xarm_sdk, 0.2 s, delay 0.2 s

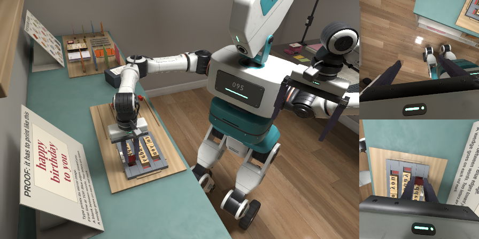R 548 -185 75, -1 0 -100, 90 -44 -1, 29. L 280 265 335, 0 0 -100, 0 -100 0, 128. Base. Camera 928 331 779, -61 -48 -63, -64 76 5
right.set_servo_cartesian([548.4, -185.4, 75.1, -179.7, 0.0, 64.0])
right.set_gripper_position(191)
left.set_servo_cartesian([280.4, 264.6, 335.2, 180.0, -0.1, 0.0])
left.set_gripper_position(850)
base.move(0.0, 0.0, 0.0)

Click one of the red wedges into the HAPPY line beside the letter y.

right.set_servo_cartesian([548.0, -185.3, 72.4, -179.8, 0.0, 63.8])
right.set_gripper_position(0)
left.set_servo_cartesian([280.4, 264.7, 335.0, 179.9, -0.1, 0.0])
base.move(-0.2, 0.1, 0.0)
